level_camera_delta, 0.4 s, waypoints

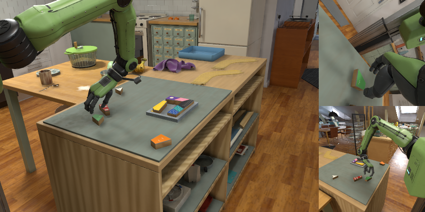R -266 441 1006, -40 89 21, -59 -7 -80, 51, tips 15 14 124, 23 80 125, 7 80 125, -10 40 66. Base. Camera 516, -1 40 92, 100 3 0

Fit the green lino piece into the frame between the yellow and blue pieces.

R501523501504500493499t500500500i500500500m500500500r500500500 B500500500
